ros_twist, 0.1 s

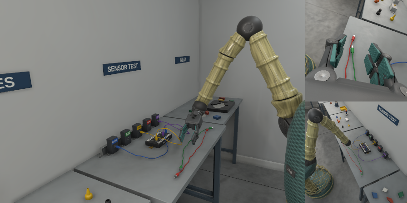R 592 -242 139, 37 75 -55, 90 -43 1, 54. Base. Camera 666 799 590, 9 -97 -23, -100 -9 -4

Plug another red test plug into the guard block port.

twist: {linear: {x: 0.090, y: 0.221, z: -0.060}, angular: {x: 0.39, y: -0.22, z: -0.06}}
gripper: {position: 0.055}
cmd_vel: {linear: {x: 0.000, y: 0.000}, angular: {z: 0.00}}
